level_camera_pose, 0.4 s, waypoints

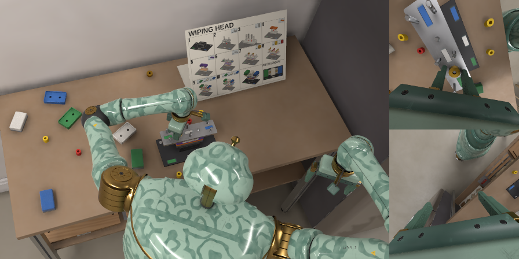R 508 1198 528, 0 100 0, -95 0 30, 110. L 73 1400 796, 0 100 0, -35 0 -94, 34. Base. Camera 1506, 8 86 50, 100 -9 0
R627800382500600500405500530110 L518850449500600500465500406034 B500500500

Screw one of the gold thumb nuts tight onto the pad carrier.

L519850449500600500554500416039
